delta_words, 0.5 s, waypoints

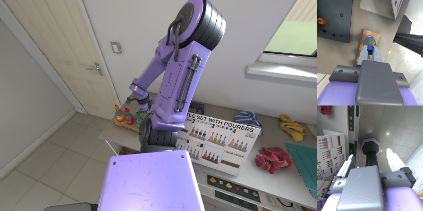R 438 269 -116, 0 100 0, 9 0 -100, 94. L -54 508 406, 20 98 -5, -25 0 -97, 18. Base. Head 85 46. Camera 703, 0 72 70, 100 0 0

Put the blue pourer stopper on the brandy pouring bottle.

R near 1 tipaway 0 L down 4 near 1 close 18 B500500500 E499500
